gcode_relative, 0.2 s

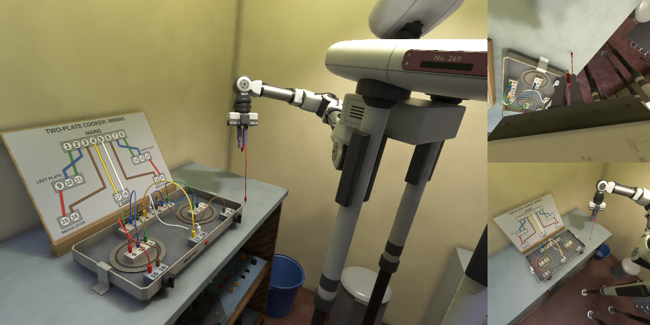R 626 136 225, -29 8 -95, -30 -95 1, 7. Base. Camera -227 710 539, 77 -53 -35, -54 -84 9

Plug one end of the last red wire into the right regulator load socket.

G91 G1 X-21.5 Y20.2 Z-20.4 A1.4 B5.0 C1.2 S0.3
